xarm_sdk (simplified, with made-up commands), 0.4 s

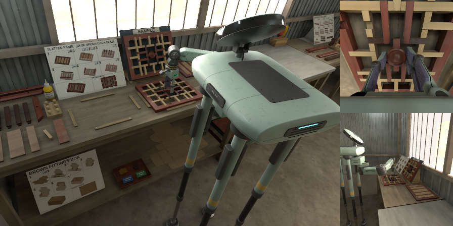R 598 86 45, 0 -1 -100, 98 19 0, 46. Base. Camera -547 612 861, 70 -34 -63, -35 -93 11
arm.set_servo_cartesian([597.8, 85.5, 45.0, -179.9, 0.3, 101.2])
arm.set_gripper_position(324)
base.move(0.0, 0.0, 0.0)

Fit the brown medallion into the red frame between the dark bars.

arm.set_servo_cartesian([597.4, 85.6, 35.6, -179.9, 0.3, 101.2])
arm.set_gripper_position(260)
base.move(-0.1, 0.0, 0.0)
